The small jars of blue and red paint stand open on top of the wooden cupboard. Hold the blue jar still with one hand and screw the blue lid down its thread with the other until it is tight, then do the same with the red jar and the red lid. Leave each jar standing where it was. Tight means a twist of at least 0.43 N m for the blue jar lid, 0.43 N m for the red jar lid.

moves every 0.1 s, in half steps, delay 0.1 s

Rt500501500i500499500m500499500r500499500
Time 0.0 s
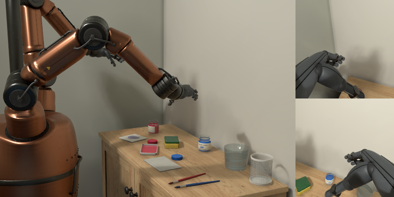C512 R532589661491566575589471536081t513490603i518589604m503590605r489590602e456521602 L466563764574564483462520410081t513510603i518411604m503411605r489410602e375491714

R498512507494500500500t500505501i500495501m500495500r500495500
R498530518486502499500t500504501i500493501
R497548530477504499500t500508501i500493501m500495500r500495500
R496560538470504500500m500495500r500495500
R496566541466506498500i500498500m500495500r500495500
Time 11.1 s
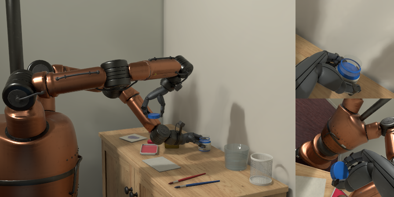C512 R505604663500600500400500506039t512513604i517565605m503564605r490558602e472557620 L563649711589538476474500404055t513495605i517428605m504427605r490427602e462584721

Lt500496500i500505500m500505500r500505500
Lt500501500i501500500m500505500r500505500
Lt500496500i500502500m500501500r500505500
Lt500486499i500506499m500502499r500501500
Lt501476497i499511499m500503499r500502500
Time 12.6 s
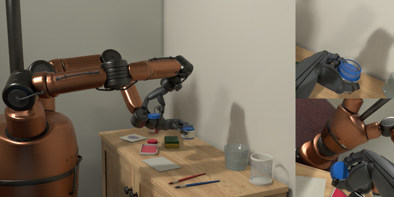C512 R505604663500600500400500506040t512513604i517565605m503564605r490558602e472557620 L539630695576537447443500418049t513492605i518431605m503431605r489431602e454558739

L406496452500534500500
L413500444499534501500
L421500436499534501500
L433500431500532500500
L446500430500528500500
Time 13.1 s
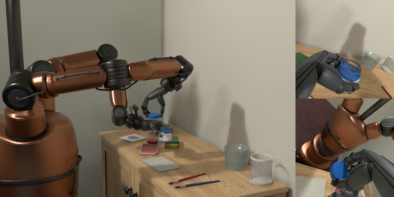C512 R505604663500600500400500506040t513513604i517565605m503564605r490558602e472557620 L515629680557538427421500439049t513492605i518431605m503431605r489431602e451555743

L457500434500524500500
L468498443500520500500
L477498453500516500500
L485498468500512500500
hold
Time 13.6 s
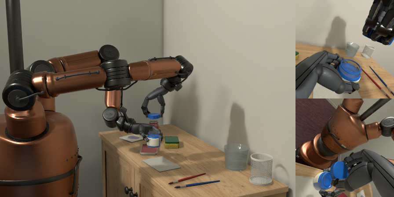C512 R505604663500600500400500506040t513513604i517565605m503564605r490558602e472557620 L505629664541538417410500455049t513492605i518431605m503431605r489431602e454556740

hold
hold
R497518505t500524495
R495538512
R495546512
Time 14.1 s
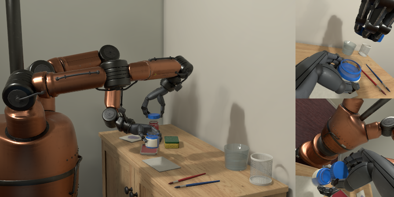C512 R505607664500600500400500506039t513513604i517565605m503564605r490558602e472559620 L505629663541538417410500456049t513492605i518431605m503431605r489431602e454556740

R497540508
R497532503
R497524500
R499514499
R500504500
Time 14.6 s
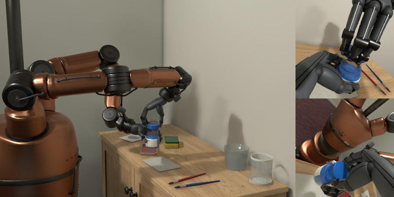C512 R504616665500600500400500505040t512513604i517565605m503564605r490558602e472563620 L505629663541538417410500456049t513492605i518431605m503431605r489431602e454556740

hold
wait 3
R499502499
R499506499
R499508499500508500500
R499506501500518500500
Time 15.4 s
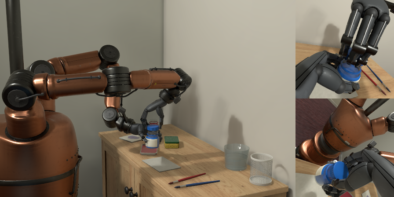C512 R504618665500600500400500508040t512513604i517565605m503564605r490558602e472564620 L505629663541538417410500456049t513492605i518431605m503431605r489431602e454556740

R499504501499522499500 Lt500476496r501504499
R500504500499524499500
R500504500501526499500
R500506500501526499500
R499506499500520500500
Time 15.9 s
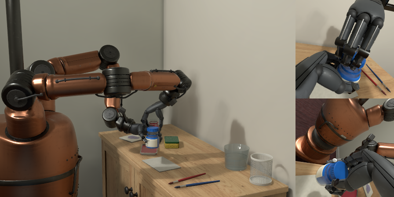C512 R504619665501600500404501528039t512513604i517565605m503564605r490558602e473563613 L505629664541538417410500456049t512492604i518431605m503431605r490431602e454556740

R500504500500514500500
R500502500
hold
hold
R500500500500516500500t503528493i500483497m500490497 Lt501471494i499517497m500509498r500504500
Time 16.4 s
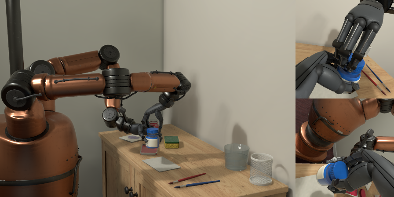C512 R504620665501600499407501536039t512513604i517565605m503564605r490558602e473563611 L505629663541538417410500456049t512492605i518431605m503431605r490431602e454556740

R501500501500536500500t504539486i500476494m500486496 Lt503459488i499524495m500513497r500506499
R501498499500552500500t505541484i500475493m501485495 Lt503458486i499525494
R501498499501566499500t505542483i499473492m501484495r500498500 Lt503457486i500527494m501515497
R501498499501578499500 Lr500507499
R501498499501584499500
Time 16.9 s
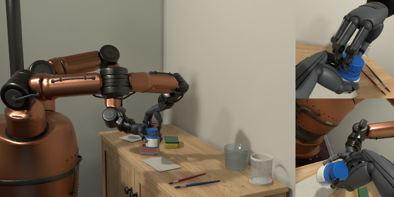C512 R504620665501600499431501572038t513514604i519565605m504564605r490557602e470559595 L505629663541538417410500456048t513491605i518431605m503431605r489431602e454556740

R503498500501586499500
R503498500501588499500
R503498500503590500500
R503500500503588500500
R501500501501582499500
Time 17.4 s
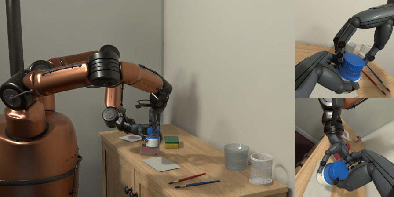C512 R504620665500600499504501600038t513514605i518566605m503564605r490556602e463541585 L505629663541538417410500456048t513491605i518431605m504431606r489431602e454556740

R500500503501576499500
R500500503501570499500
R501498501503562500500
R501498501503556500500
R503500503501556499500e451448643
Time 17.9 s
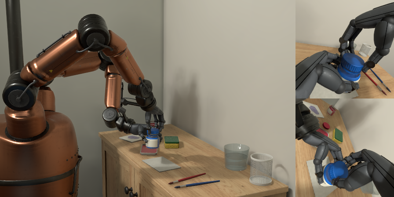C512 R504621664500600499564501577038t513514605i518565605m503564605r490556602e453516611 L505629664541538417410500456048t512491605i518431605m504431606r489431602e454556740

R503500503500562500500
R501500504500568500500
R500500503499576499500 L497498497
R500502500499584499500
R500502503499588499500
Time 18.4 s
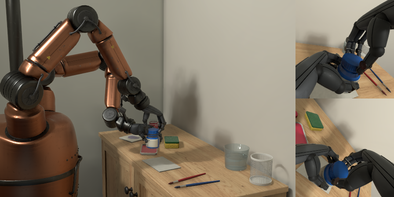C512 R504620664500600500597500525038t513514605i518565605m503564605r490556602e435512649 L505629663541538417410500456048t512491605i518431605m504431606r489431602e454556740

R500502503499590499500
R498502504499588499500
R497504505501588499500e434604610
R497504505500588500500
R498506504500590500500
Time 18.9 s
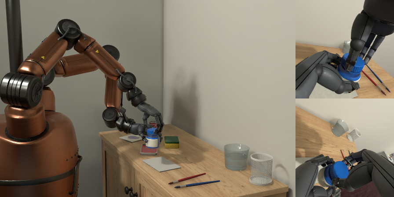C512 R504620663501600500584499445038t512514605i518565605m503564605r490556602e417534681 L505629663541538417410500456048t513491605i518431605m504431606r489431602e454556740

R498506504499588501500
R497506503500588503500
R496506501500588503500
R496506501500590503500
R496506504501586501500
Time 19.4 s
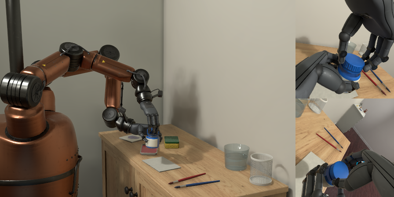C512 R504620664502600499509499400038t512514605i518565605m503564605r490556602e426553683 L505629663541538417410500456048t513491605i518431605m504431606r489431602e454556740

R496506504503582503500
R494506503501572504500
R494506503501560504500
R496504504503550503500t508541483m500483494r500494498 Lt505457485m500515496r501507500
R497502503501542501500
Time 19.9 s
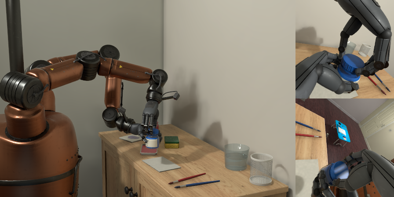C512 R504620664501600499453499412038t509514604i519565605m504565605r490557602e442558675 L505629663541538417410500456048t511492604i518432605m504431606r489431602e454556740

R499502501501540501500
R497502503503538500500t512541483m501482494r500497499
R497500503503538500500
R497500503503538500500t517541483m500481494r501495499 Lt509457486r500507499
R497500503501528501500
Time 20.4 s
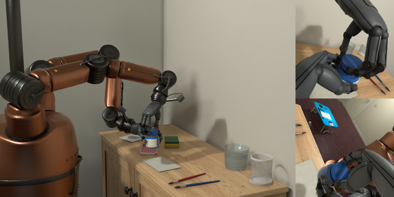C512 R504620664502600498426500433038t503515604i520564605m506566605r489557602e449559668 L505629664540538416410500457047t508491604i519432606m504431606r490429602e454556740

Rt520541483r501493498 Lt511457485m499516495
R498500504t522542482
Lt513457485m499517495
Rt524542481
R499500501503506500500t518538486i496478494m498484495r501494498
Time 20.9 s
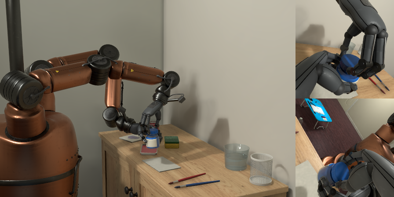C512 R504620664501600498422500438038t503515604i521563605m506566606r489557602e450560667 L505629664539538416409500458047t509491604i519432606m504430606r490429602e453556740

Rt510517498i498491499m499493499r500498500
Rt493501499i501500500m501502501r500504501 Lt507460486i498525493r500508499
Rt494498499i501502500m501504501r500506501
Rt497497499i501504500m501506500r500507500
R497502500t503487499i500514500m500514500r500518500 Lt501459486i499524493m500513496r501507500
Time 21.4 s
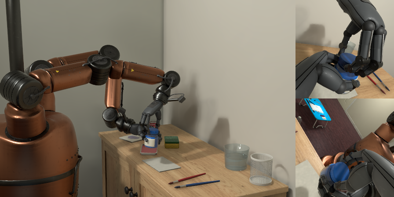C512 R504620665501600499420500440044t502510604i521565606m505568606r489558602e451560667 L505629663540538417410501457043t519489604i517434605m503434605r489433601e454556739

Rt509484500i498514500m499513500r500517501
Rt512487500i497508500m498506500r500515500 Lt497460486r501506500
R500498500t507497500m498500499
R500478500t503504500 Lt496460486r501507499
R499454499t500505501e494482503
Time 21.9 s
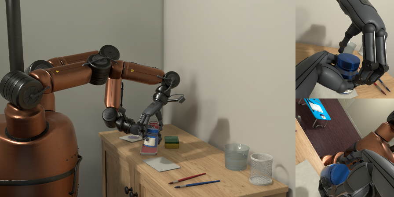C512 R504619665501600499420500440068t513497604i518578606m504578605r489578602e451559667 L505629663541538417410500456042t519489604i516434605m502434605r489433602e454556740

R497442500 Lt496460486
R497444500
R500462500 Lt495460486
R500484500
hold
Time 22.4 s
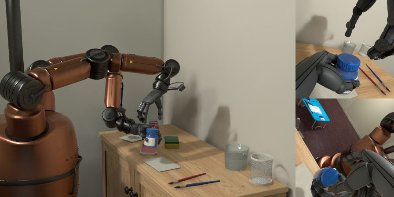C512 R504608665501600499420501440065t512500604i518578606m503578605r489579602e450554666 L505629663541538417410500456043t515489604i516434605m502433605r489432602e454556740

hold
R499498472500490500500 L518498514500492500500
R498494440500478500500 L538498530500484500500
R498490419500472500500 L557498543500478500500
R497488412500470500500 L569500551501472499500t498459486i501523494m502513497r501508499
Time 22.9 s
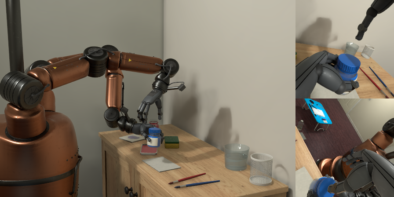C512 R503607656501600500427501432065t512500605i518578606m503578605r489579602e446549669 L511629668547538420414500449043t514489604i516435605m502433605r489432602e454556740

R496490415499472501500e480476510 L576500555501470499500
R497490425499474501500e484484509 L578500557503470500500
R498492438500478500500 L579502561503470500500
R499494450500478500500 L577506560501470499500m501514496r501508499
R499496472500466500500 L576514558501468499500
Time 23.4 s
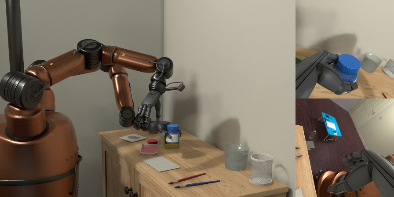C512 R503605636500600500445500417065t512500605i518578606m503578605r489579602e441544671 L532630684567538436431501428043t510489604i517435605m503432605r490430602e456559737

R500498492500450500500 L572520556503468500500
R499498501499432499500 L569526559503466500500
R499498501499418499500 L569528559501466499500t504460487
R499500501499412499500 L568532555501466499500
R500500500499410499500 L564534550503466500500
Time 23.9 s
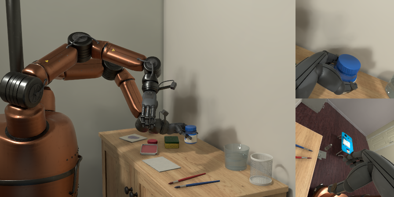C512 R503605634500600500500500400065t512500605i518578606m503578605r489579602e428535676 L552637701583539460456502410043t510489604i517435605m504432605r490429602e460570729

R500498500499410499500 L551534543503472500500
R500496500499408499500 L542532535501480499500
R500496500499408499500 L530530524501488499500
R501498499500410500500 L519530515t505459487
R503498497500410500500 L508524506
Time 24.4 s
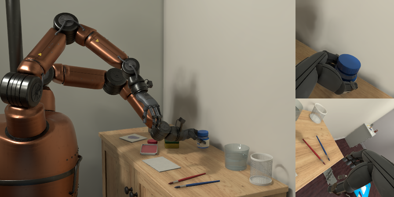C512 R502605634499600500575500434065t512500605i518578606m503578605r489579602e421513662 L564646711589539477474503403043t510489604i517435605m504432605r490430602e462583720

R501498499501410499500 L501516501
R500498500501412499500 L500508500
R501496499500416497500
R503496497500426497500
R503496497501442499500
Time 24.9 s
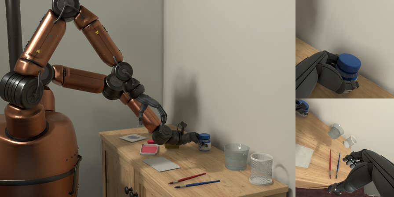C512 R502605634500600500599500515065t512500605i518578606m503578605r489579602e431499622 L565649712589539477474503403043t514489604i517434605m504433605r490431602e462586719

R501496499500466500500
hold
hold
hold
R501500499t500499500i500502499m500502500r500501500 Lt499468492i500518496m500510498r500506500
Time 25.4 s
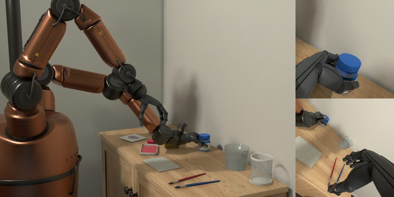C512 R503605634500600500595500530065t512500605i518578606m503578605r489579602e432499612 L565649711589539477474503404043t514489604i517435605m504433605r490431602e462586719

Lt499489499i500506499m500504499r500502500
Lt500501500i500499500m500499500r500499500
Lt500503500i500497500m500497500r500497500
Lt500504500i500495500m500495500r500495500
Lt499516499i500483500m500483500r500487500
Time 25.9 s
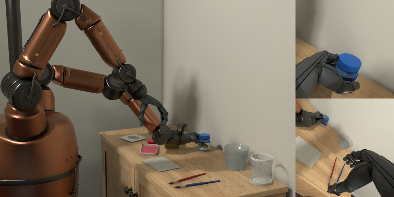C512 R503605634500600500596500530068t512499604i518580605m503580605r489580602e433499612 L565649711589539477474503404049t514493604i518432605m503431605r490429602e462586719

Lt499519498i500482500m500481500r500485500
Lt499514499i500488500m500487500r500489500
Lt499505500i500495499r500494500
hold
L500494500
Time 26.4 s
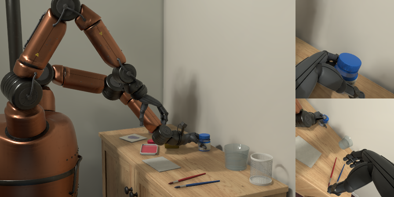C512 R503605634500600500596500530068t512499604i518580605m503580605r489580602e433499612 L565649711589539477474503404081t513510603i518414605m503413605r490413602e462586719

L496474498
R498500504 L492450500
R499504525501496499500 L487426504
R500512551501492499500 L481410506
R500520578500488500500 L475406514500498500500
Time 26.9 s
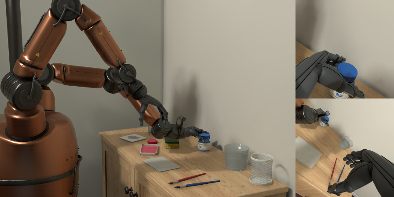C512 R503606639500600500595500532068t512499604i518580605m503580605r489580602e434500615 L562635712589539477474504404081t513509604i518415605m503413605r490412602e462571725

R500524596500484500500 L466414525499496501500e477422550
R501526606500482500500 L449446548499496501500e470442559
R501526609500484500500 L434478567499496499500e462454563
R501526609500484500500 L428494578499496499500e460466563
R501524609500482500500 L428498578500496500500
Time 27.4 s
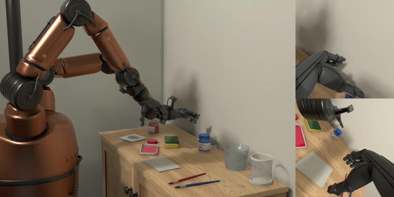C512 R503612664500600500590500545068t512499604i518580605m503580605r489580602e439507633 L550622723590538480477503403081t513509604i518415605m503413605r490412602e453556741

R501526606500482500500 L428500578500496500500
R501526606501484499500 L428500578497496500500
R500526608501484499500 L428500578497496500500
R500524608500484500500 L428500578500496500500
R501526606500482500500 L428498578500496500500
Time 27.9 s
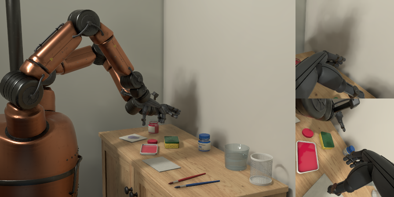C512 R503620696500600500580501559068t512499604i518580605m503580605r489580602e443518648 L529622747591538483481502402081t513509604i518415605m503413605r490412602e440549754

R501526606501482499500 L428498578500496500500
R503526605501484499500 L428500578499496499500
R501528606500484500500 L428500578499494499500
R501536601500484500500 L428500578
R501544591501484499500 L429500574499496501500
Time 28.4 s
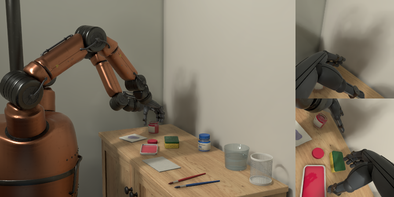C512 R504629724500600499570501571068t512499604i518580605m503580605r489580602e447535660 L509622768592538487485501401081t513509604i518415605m503413605r490412602e425543764

R501546574503486500500 L432510571497496500500
R501546558501486499500 L438524566499496499500
R503542543501490499500 L456542547500496500500
R501536531500492500500 L473556527500496500500
R501520516 L489552512
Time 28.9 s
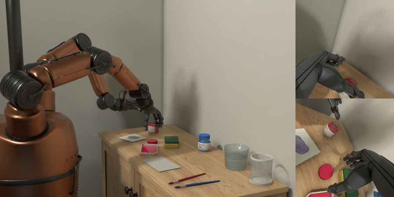C512 R504640739500600500562500578068t512499604i518580605m503580605r489580602e450555666 L496629782592538489488500401081t513509604i518415605m503413605r490412602e417548770

L494544505500498500500
L497524500
hold
hold
hold
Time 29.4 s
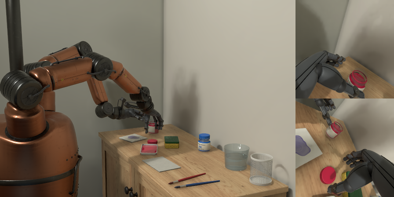C512 R504641740500600500561500579068t512499604i518580605m503580605r489580602e450556666 L495637784592538491490500401081t513509604i518415605m503413605r490412602e418553771

hold
R501516501t500501500i500498500r500498500 L516512499
R501534501t500509501i499493501m500497500 L533524500
R500546500t500503500i500497500 L541534501
R503544500t501511500i500493500m500496500 L540536499
R501538499t500498500i500501500m500499500 L534534496
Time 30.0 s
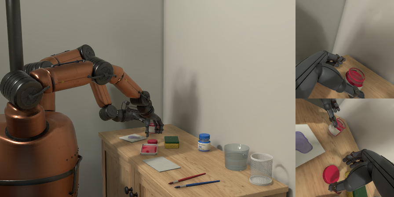C512 R504649740500600500561501579060t512504605i518575605m503577605r489578602e451564667 L502642784592537491490500401081t513509604i518415605m503413605r490412602e423561770

R501530499t500497500 L529530496
R500522500 L521524497
R500516500 L516516499
R500508500 L507508499
L501502499
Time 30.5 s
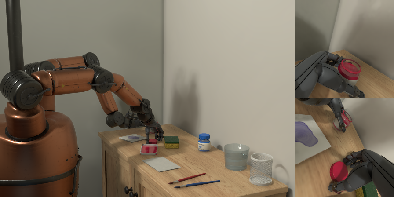C512 R505656740500600500561500579061t512502605i518576605m503577605r489578602e451569667 L508649783592538491490500401081t513509604i518415605m503413605r490412602e426568768

hold
hold
Rt500503500i500496500m500495500r500495500 Lt500492501i500503500m500504500r499505500
Li500503500
Ri500496500m500495500r500495500 Li500502500m500505500
Rt500503500i500496500m500495500r500495500 Lt500495500i500498499m500505500r500505500
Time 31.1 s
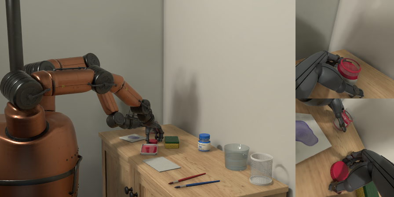C512 R505656740500600500561500579056t512504605i518573605m503573605r489574602e451569667 L508649783592538491490500401072t513502605i517420607m503416605r489416602e427568768

Ri500495500m500495500r500495500 Lt500496500m500505500r500505500
Rt500503500m500495500r500495500 Lt500496500i500493498m500505500r500505500
Rt500503500i500495500m500495500r500495500 Lt500496500i500492498m500505500r500505500
Rt500503500i500495500m500495500r500495500 Lt500496500m500505500r500505500
Rt500503500i500495500m500495500r500495500 Lt500496500m500505500r500505500
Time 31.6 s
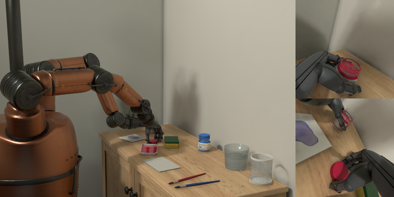C512 R505655740500600500561500579047t512506605i518567605m503566605r489566602e451569667 L508649783592538491490500401064t513497605i517416606m503423605r489424602e427568768

Rt500504500i500495500m500495500r500495500 Lt500496500m500505500r500505500
Rt500499500i500495500m500495500r500495500 Lt500496500m500505500r500505500
Rt500504500i500497500m500499500r500495500 Lt500496500m500505500r500505500
Rt501514499i500494499m500498499 Lt500501500m500500499r500501500
Rt502524497i500490498m500497499 Lt500492499i500505501m500502499r500496500
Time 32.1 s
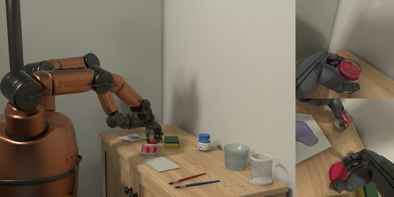C512 R505655740500600500561500579043t512507605i518562606m503561605r489559602e451569667 L508649783592538491490500401059t513493605i517413605m504429606r489430602e427568768

Rt502524496i500488497m500494498 Lt501482498i500510502m500504499
Rt501525495i499485496m500491498r500498500 Lt501476497i500513503m500507500
R499488499i499484496m500490497r500497500 L497488497t501480497m500509499r500501500
R499466499 L495466488t500482497i500508501m500516498r501504500
R496438496501496499500 L490446474500508500500i500508500r501505500
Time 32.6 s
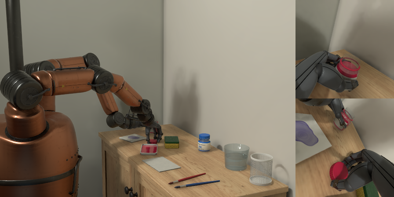C512 R504654740500600500561501579040t513510605i517563605m503562605r489556602e451566667 L508648783592538491490500400050t514487604i517422607m503426606r489426602e426565768

R491420487501490499500 L483438457500522500500t500481496
R487410479500484500500 L476440441500532500500i500504500r500504500
R484406476499480501500 L473442428499536499500e463440506
R483402475499478501500 L474452416499536499500
R482402473500478500500 L475468409500536500500
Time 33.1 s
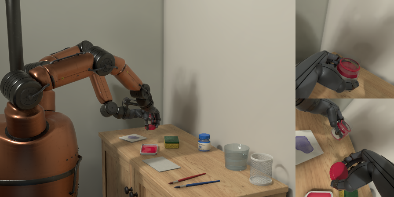C512 R502632736500600500551500586039t513510605i517563605m503562605r489555602e454544657 L502632767588537469467500406049t514488605i517426607m502428606r489428602e419549769

R480404472500478500500 L476482404500536500500t498480496i500503500
R476408467500478500500 L475492399500534500500
R470420457500478500500 L472498402500534500500
R459436442500476500500 L466498405500536500500
R450460429499476501500 L463498407499536501500
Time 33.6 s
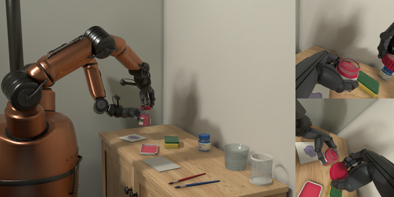C512 R495608726501600500532500595039t513510605i517563605m503562605r489555602e455527640 L495629740573538443439500421049t514488605i517426607m502428606r489428602e419546768

R446480422499476501500 L461498406497536500500
R449494425500480503500 L460500407499536499500
R453500432501482501500 L461500411500534500500
R459502442500484500500 L463498420500530500500
R466500453499488501500 L469498429500526500500
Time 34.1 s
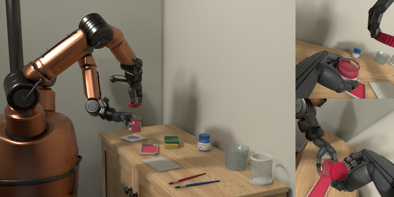C512 R482604707500600501513499599039t513510605i517563605m503562605r489555602e455519620 L484629715551538423417500445049t514488605i517426607m502428606r489428602e421547768

R476500467499484501500 L474500440500522500500
R490500485500474500500 L479500452500518500500t497480496m502514497
R499502496500460500500 L486498469500512500500
R501500499499448501500 L494498487
R500500500499436501500
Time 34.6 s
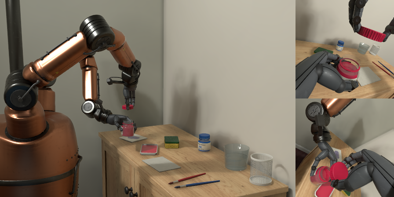C512 R478604702500600500487500599039t513510605i517563605m503562605r489555602e461527612 L477629702538538416409500459049t513488604i517426607m503427606r489428602e423549767

R500500500500424500500
R500500500500418500500
R500500500500416500500
R497500500500416500500
R496500498499416499500
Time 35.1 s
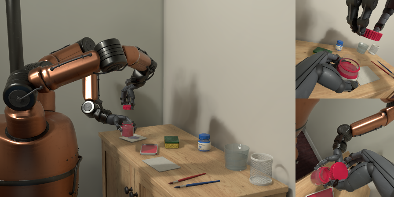C512 R478604702500600500420500560039t513510605i517563605m503562605r489555602e468545622 L477629702538538416409500459049t512488604i517426607m503427606r489427602e423549767

R497500500499416499500
R499500499500416500500
R499500499500422500500
R499500499499432499500t500524495
R499500499499442499500
